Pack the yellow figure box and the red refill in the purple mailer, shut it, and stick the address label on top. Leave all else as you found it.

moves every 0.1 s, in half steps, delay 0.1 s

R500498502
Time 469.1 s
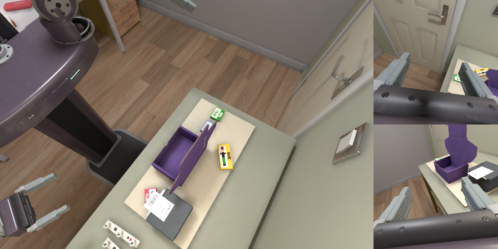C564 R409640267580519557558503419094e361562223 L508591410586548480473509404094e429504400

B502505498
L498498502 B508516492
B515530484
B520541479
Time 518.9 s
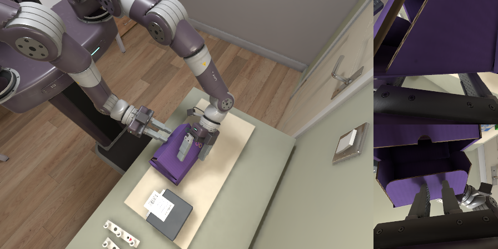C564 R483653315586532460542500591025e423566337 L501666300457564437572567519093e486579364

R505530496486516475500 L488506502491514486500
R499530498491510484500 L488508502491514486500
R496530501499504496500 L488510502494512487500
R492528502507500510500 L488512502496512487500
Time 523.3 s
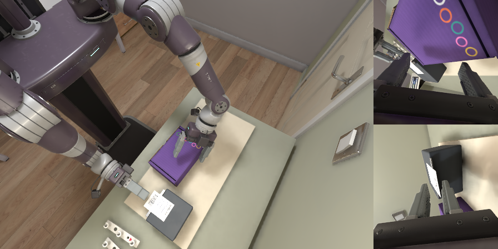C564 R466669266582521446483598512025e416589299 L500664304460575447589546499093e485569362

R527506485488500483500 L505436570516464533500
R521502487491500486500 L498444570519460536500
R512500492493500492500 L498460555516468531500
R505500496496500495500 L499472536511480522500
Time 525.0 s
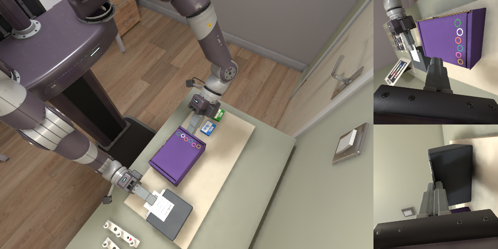C564 R471671263583507445494600504003e416599299 L501651319456571444568566531000e489555372

R498492501501500502500 L498518494506490506500
R498484501501500502500 L500536487513480515500
R499474503503500503500 L502554479518470524500
R497462505504500505500 L500554481518470524500
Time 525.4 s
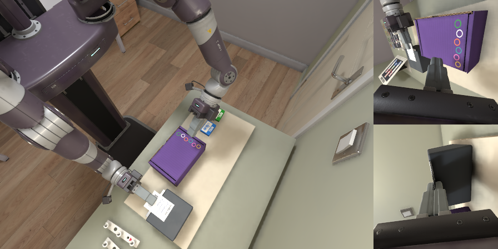C564 R472670262583510446492600505003e416597299 L501656317457571445561568540000e489559370

R496454508505500509500 L498540488512478517500
R500454521507500510500 L497520497507486508500
R509462543508502512500 L496506501
R525468566507502510500
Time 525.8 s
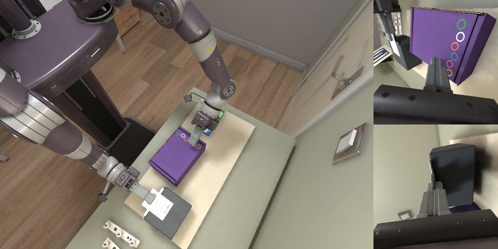C564 R471664264581521446483598512003e418583299 L501665314456571445544571556000e489569368

R538476589507498508500
R544480602506496506500
R543482606506498506500
R543484606507498508500
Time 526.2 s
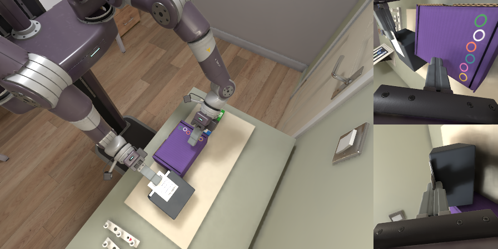C564 R478661283574535443472593521003e427571321 L501665314456571444543571556000e489569368

R543486606509496510500e510472581
R538490597509496508500
R527498582509496508500
R516510560509494508500
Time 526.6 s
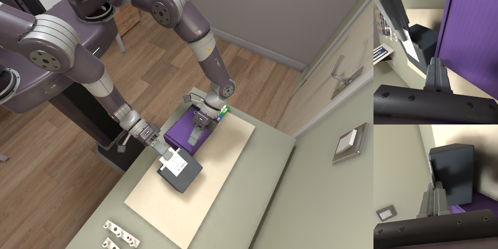C564 R485660303568546443464589529003e430566336 L501665314457571444543571556000e489569368

R506522534506494506500
R498528520506494506500
R499526511505492509500
R509516503
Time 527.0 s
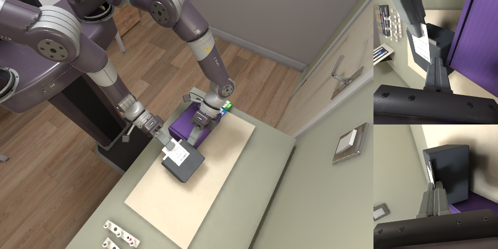C564 R485664309567551446461586533003e430568338 L501665314457571444544571556000e489570368

hold
hold
hold
hold
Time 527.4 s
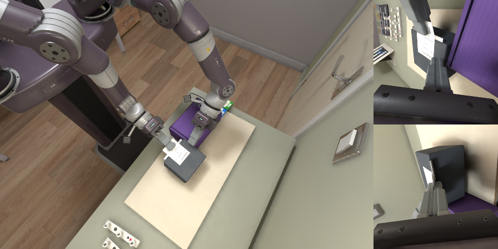C564 R485666310568553449459585534002e430568338 L501665314457571444543571556000e489570368

R504498492 L505486509496506495540
R501500483496498499500 L511476522490514488540
R496500468492498496500 L517470541483526480540
R490504455492502494500 L521470554478538471521
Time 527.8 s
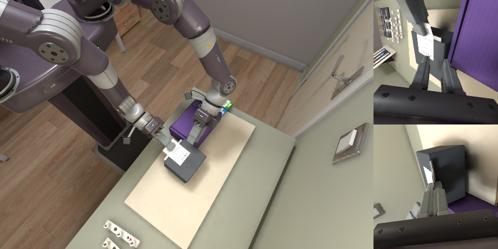C564 R485665309569552449459585532001e430568337 L502662316457571444549571551039e490567370

R487504443492504494500 L523480560475544466500
R484500440493504492500 L520494565472546465500
R481502445493502492500 L521502567472546465500
R483500453493502492500 L520504571474546464500
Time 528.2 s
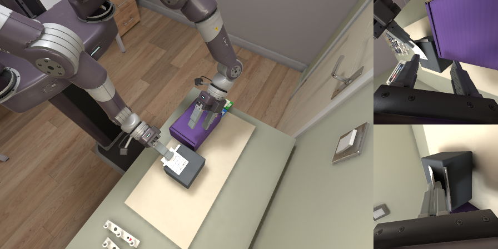C564 R484666299572546448463589528000e429572329 L508659329457570444576562520060e493563378

R484500455493500492500 L520502571474546462500
R484500455493498492500 L519502569472548463500
R483502453493498492500 L521504569472548465500
R485500452493498492500 L521506569472546465500
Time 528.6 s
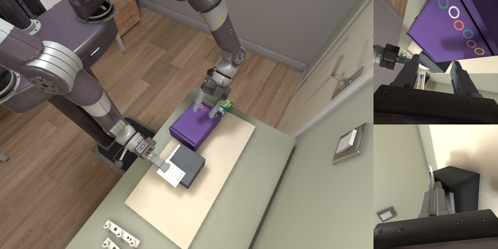C564 R481666289575539447469592523000e428576321 L513660344457571444590539480060e497564388

R485500452493498492500 L527516567475542466500
R485498452495498489500 L530528564478536471500
R484500455495498491500 L532544555485528478500
R485500452495498491500 L531556545488522483500
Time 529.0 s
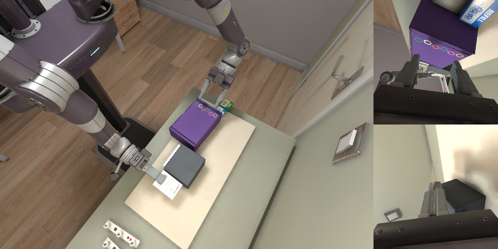C564 R478666278578531446474595518000e425580312 L519663358456570444584511447060e499570397

R485500452493500492500 L519562528493512490500
R485498452493498492500 L508560512498504494500
R484498457495498491500 L498548501
R484500461495498489500 L497532497499500498500
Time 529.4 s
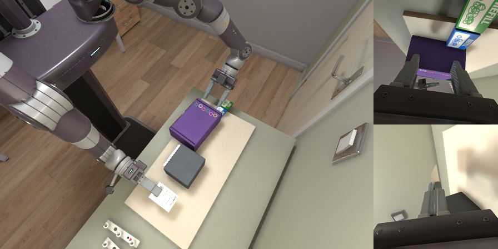C564 R475667267581523446480597513000e420586301 L523677366456571445578500438060e498590402

R487504473493500490500 L497516497
R490506486493500492500
R491508497495500491500
R492508502495500491500
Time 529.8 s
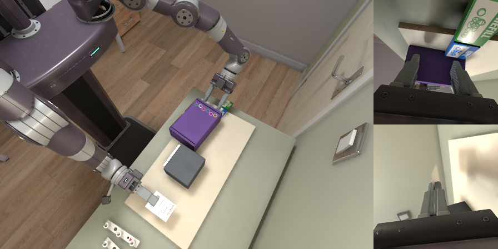C564 R473668262583515446487599508000e417592298 L523681365456570444578500438060e497594402

R493508504495500491500
R493508504496500493500
R493506504496500495500
R494502502496500495500
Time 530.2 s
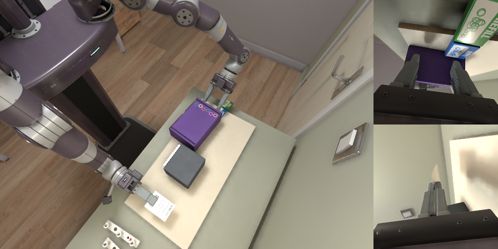C564 R472670262583509445492600505000e416597299 L523681365456571444578500438060e497594402

R496500501
hold
hold
hold
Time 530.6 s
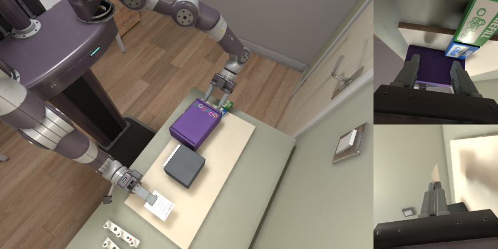C564 R472670263583507445495600504000e415599299 L523681365456571444578500438060e497594402

L495498497500500500460
L492498494500500500460
L489496491500500500460
L488496487502500499470
